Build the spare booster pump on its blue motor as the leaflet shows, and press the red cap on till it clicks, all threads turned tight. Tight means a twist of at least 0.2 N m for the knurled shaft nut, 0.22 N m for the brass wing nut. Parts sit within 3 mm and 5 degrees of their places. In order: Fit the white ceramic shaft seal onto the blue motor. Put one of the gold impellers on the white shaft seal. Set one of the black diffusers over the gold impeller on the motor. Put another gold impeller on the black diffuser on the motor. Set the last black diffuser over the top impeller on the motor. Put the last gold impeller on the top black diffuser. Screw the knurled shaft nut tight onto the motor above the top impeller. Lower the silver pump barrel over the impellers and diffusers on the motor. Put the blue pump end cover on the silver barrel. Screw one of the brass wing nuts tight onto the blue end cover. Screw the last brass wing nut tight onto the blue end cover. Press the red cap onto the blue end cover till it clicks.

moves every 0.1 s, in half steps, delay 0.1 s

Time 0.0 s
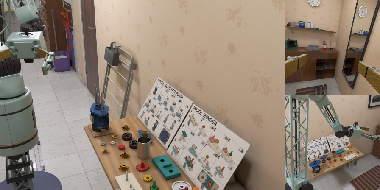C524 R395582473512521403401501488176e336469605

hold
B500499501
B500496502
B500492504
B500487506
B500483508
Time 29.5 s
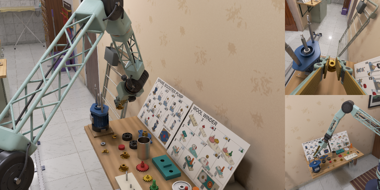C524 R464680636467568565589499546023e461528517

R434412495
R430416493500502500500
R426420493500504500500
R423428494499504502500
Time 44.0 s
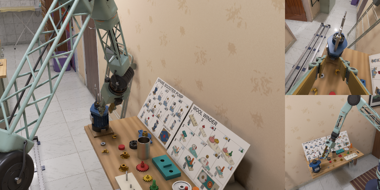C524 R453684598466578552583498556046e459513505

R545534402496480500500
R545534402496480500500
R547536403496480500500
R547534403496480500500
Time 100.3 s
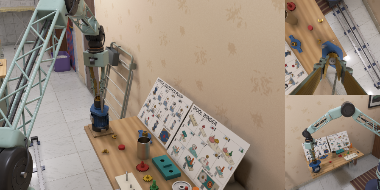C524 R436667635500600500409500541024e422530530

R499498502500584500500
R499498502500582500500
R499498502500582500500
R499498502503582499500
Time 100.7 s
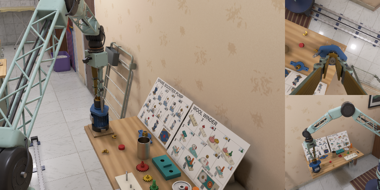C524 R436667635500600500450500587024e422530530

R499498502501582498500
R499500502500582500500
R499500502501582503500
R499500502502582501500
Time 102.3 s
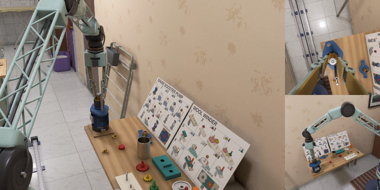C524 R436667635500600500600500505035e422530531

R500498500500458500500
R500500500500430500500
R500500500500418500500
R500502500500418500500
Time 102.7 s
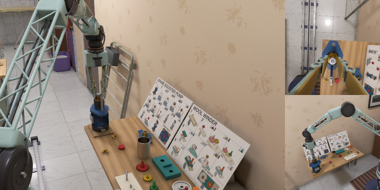C524 R436667635500600500588500547035e422530530

R500500500500418500500
R500500500500418500500
R500500500500418500500
R500500500500418500500
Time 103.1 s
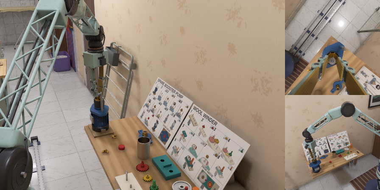C524 R436667635500600500545500589035e422530530

R500500500500418500500
R500500500500418500500
R500500500500418500500
R501500498500418500500
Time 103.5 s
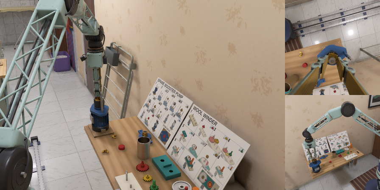C524 R436667635500600500477500597035e422529530

R501500498500418500500
R500500500500418500500
R499500502500418500500
R500500500498418499500
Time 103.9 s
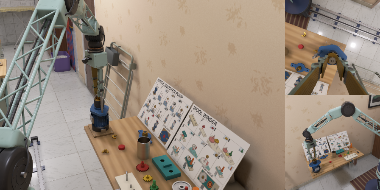C524 R436667635500600500430500571035e422529530

R500500500498418499500
R500500500500418500500
R500500500500418500500
R500500500500420500500
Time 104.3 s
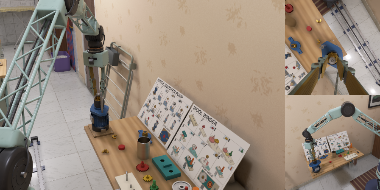C524 R436667635500600500401500517035e422529530

R500500500500420500500
R500500500500418500500
R500500500500418500500
R500502500500418500500
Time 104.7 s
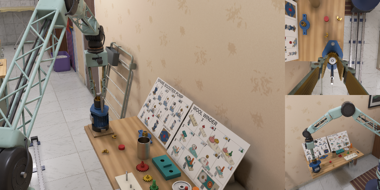C524 R436667635500600500413500450035e422529530

R501500498500418500500
R500498500500418500500
R500500500500418500500
R500500500500418500500
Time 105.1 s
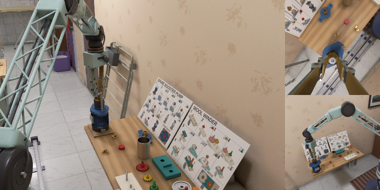C524 R436667635500600500452500412035e422529530

R500500500500418500500
R500500500500418500500
R500500500500418500500
R500500500500418500500
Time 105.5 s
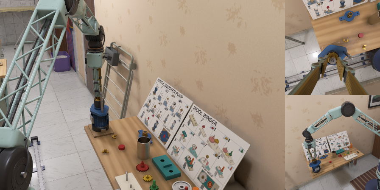C524 R436667635500600500512500401035e422529530

R500500500500418500500
R500500500500418500500
R500500500500420500500
R500500500500420500500
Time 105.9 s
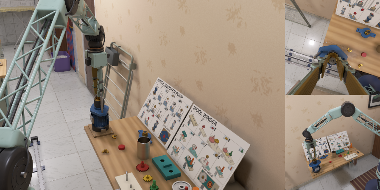C524 R436667635500600500567500426035e422529530

R500500500500418500500
R500500500500432500500
R500500500500466500500
hold
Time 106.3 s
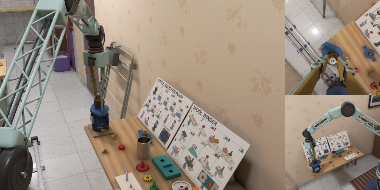C524 R436667635500600500593500464035e422529530

hold
R500500500500502500482
hold
hold
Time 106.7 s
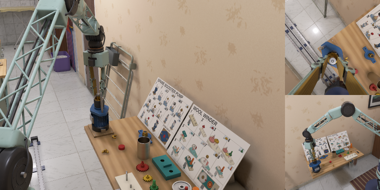C524 R436667635500600500593500463026e422529530

hold
hold
hold
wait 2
R500500500500534500500
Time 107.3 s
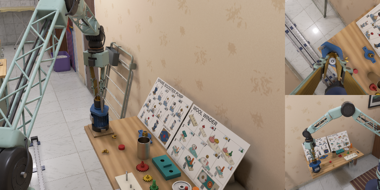C524 R436667635500600500593500463025e422529530

R500500500500568500500
R497500501500582500500
R497500501500582500500
R497500501500582500500
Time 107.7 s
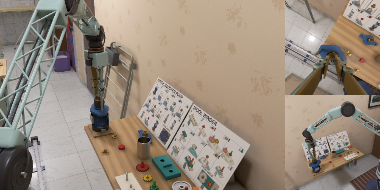C524 R436667635500600500553500415025e422529530

R499500502500582500500
R499500502500582500500
R499500502500582500500
R497500501500582500500
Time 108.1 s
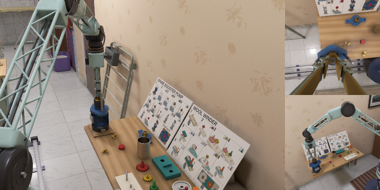C524 R436667635500600500501500400025e422530530

R497500501500582500500
R499500502500582500500
R499500502500582500500
R499500502502582501500
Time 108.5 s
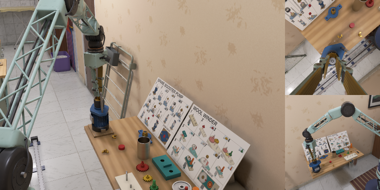C524 R436667635500600500443500418024e422530530

R499500502502582501500
R499500502500582500500
R499500502500582500500
R499500502500582500500
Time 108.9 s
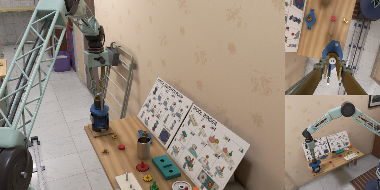C524 R436667635500600499406500466024e422530531

R499500502502582501500
R499500502502582501500
R499500502502582501500
R499500502500580500500
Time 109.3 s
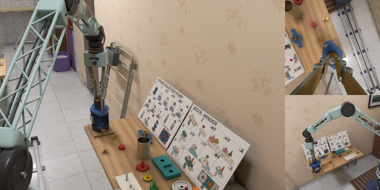C524 R436667635500600500404500527024e422529530

R499500502500582500500
R499500502500582500500
R499500502500582500500
R499500502500582500500
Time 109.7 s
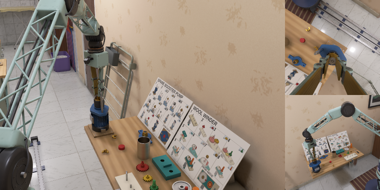C524 R436667635500600499437500578024e422530531

R499500502501582498500
R499500502501582498490
R499500502502582501500
R499500502502582501500
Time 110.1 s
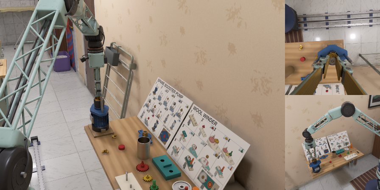C524 R436667635501600500494500600024e422530530

R499500502502582501500
R499500502500580500500
R499500502502582501500
R499500502502582501500
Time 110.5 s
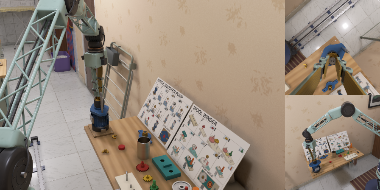C524 R436667635500600500553500585024e422530530

R499500502500582500500
R499500502500582500500
R499500502500582500500
R499500502502582501500
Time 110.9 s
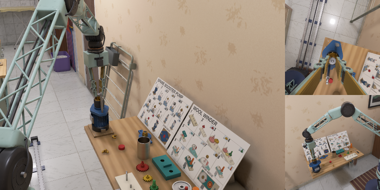C524 R436667635500600499593500538024e422530531

R499500502502572501510
R499500502502540501500
R499500502500512500500
hold
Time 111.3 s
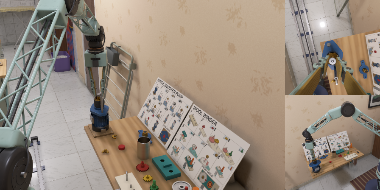C524 R436667635500600500600500505034e422530531

R500500500500488500500
R501500498500458500500
R500500500500430500500
R500500500500418500500
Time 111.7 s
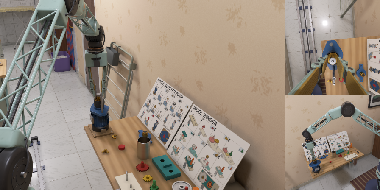C524 R436668635500600500595500533034e422530531

R500500500500418500500
R500500500500418500500
R500500500500418500500
R500500500500418500500
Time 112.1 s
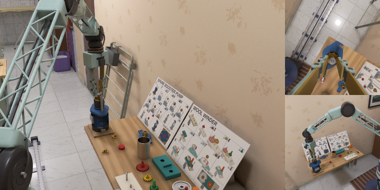C524 R436668635500600500558500582034e422530531

R500500500500418500500
R500500500500418500500
R500500500500418500500
R500500500500418500500
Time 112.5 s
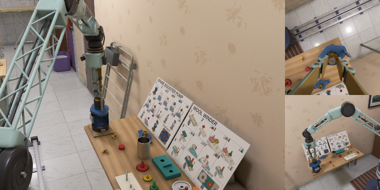C524 R436667635500600500492500600034e422529530

R500500500500418500500
R500500500500418500500
R500500500500418500500
R500500500498418499500
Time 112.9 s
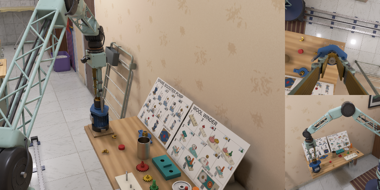C524 R436668635500600500441500581034e422529530

R500500500498418499500
R500500500500418500500
R501500498500418500500
R501500498500418500500
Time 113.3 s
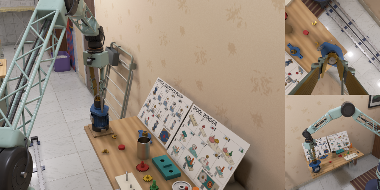C524 R436667635500600500405500532034e422529530

R500500500500418500500
R502500501500420500500
R500500500500420500500
R500500500500418500500
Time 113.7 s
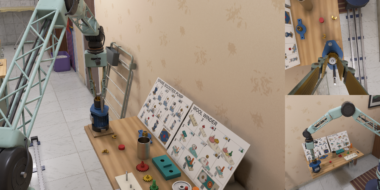C524 R436667635500600500404500471034e422529530

R500500500498418499500
R500500500498418499500
R499500502500418500500
R500500500500418500500
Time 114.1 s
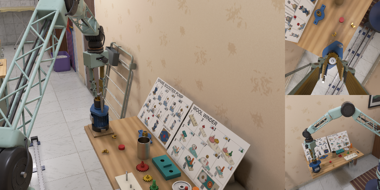C524 R436668635500600500439500421034e422530530

R500500500500418500500
R500502500500418500500
R500500500500418500500
R500498500500418500500
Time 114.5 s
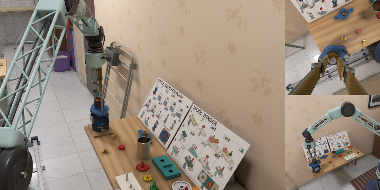C524 R436667635500600500504500400034e422530530

R500500500500418500500
R500500500500418500500
R500500500500418500500
R500500500500418500500
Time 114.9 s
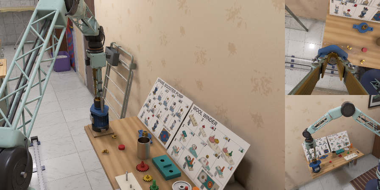C524 R436667635500600500562500421034e422529530

R500500500500418500500
R500500500500418500500
R500500500500434500500
R500500500500466500500
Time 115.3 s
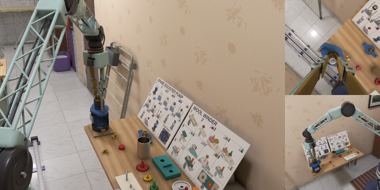C524 R436667635500600500592500461034e422529530

hold
hold
R500500500500502500482
hold
hold
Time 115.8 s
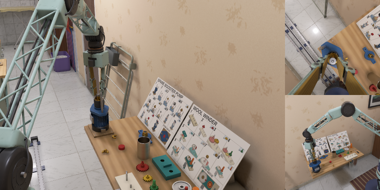C524 R436667635500600500593500464034e422529530

hold
hold
hold
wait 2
R500500500500534500500
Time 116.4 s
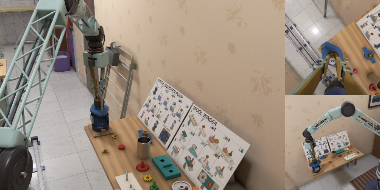C524 R436667635500600500593500464025e422529530

R500500500500568500500
R498500499500582500500
R497500501500582500500
R497500501500582500500
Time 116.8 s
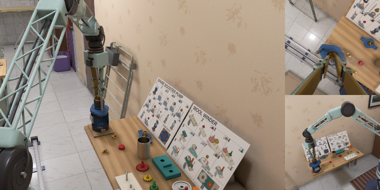C524 R436668635500600500566500425025e422529530

R497500501500582500500
R497500501500582500500
R497500501500582500500
R497500501500582500500
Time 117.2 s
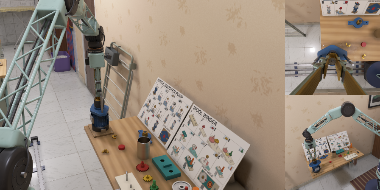C524 R436668635501600500510500400025e422530530

R497500501502580501500
R499500502502580501500
R499500502501582503500
R499500502499582502500
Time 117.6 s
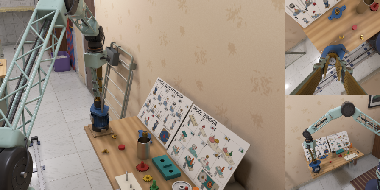C524 R436668635501600500451500413025e422529530

R499500502500582500500
R499500502500582500500
R499500502502582501500
R499500502502582501500
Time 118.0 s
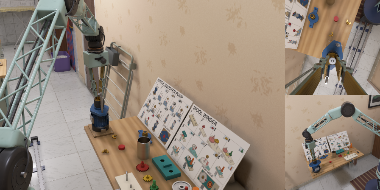C524 R436668635500600500406500465024e422530531

R499500502500582500500
R499500502500582500500
R499500502500582500500
R499500502503582499500
